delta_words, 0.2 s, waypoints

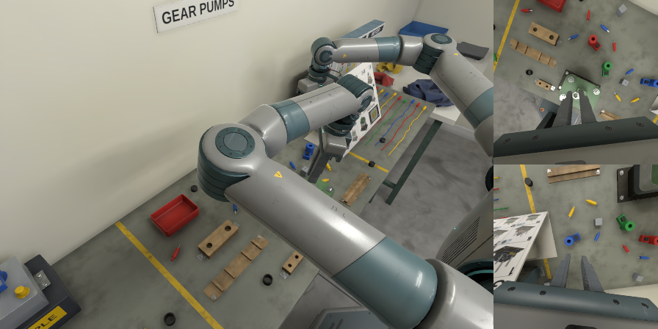R 259 605 898, 0 100 0, -84 0 -54, 27. L 208 559 549, -12 99 1, 13 0 99, 16. Base. Camera 777, 3 69 72, 100 -4 0

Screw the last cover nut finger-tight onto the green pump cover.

R right 0 tipaway 0 L right 62 down 16 away 16 ccw 5 close 16 B500500500
